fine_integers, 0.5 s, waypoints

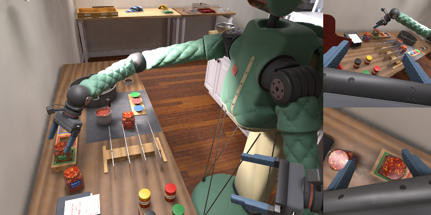R 945 127 156, 47 31 -83, 68 -73 11, 96. L 415 547 358, 79 -59 -18, -57 -81 14, 110. Base. Camera 671 856 784, -16 -82 -56, -98 17 2
94465,12716,15603,-26774,-11026,-8793,9578,41516,54699,35842,20322,-5172,16109,11000,0,0,0

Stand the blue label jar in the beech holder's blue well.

92613,16350,14095,-21293,-17740,-5823,9578,41491,54702,35851,20319,-5185,16121,11000,2,8,-1
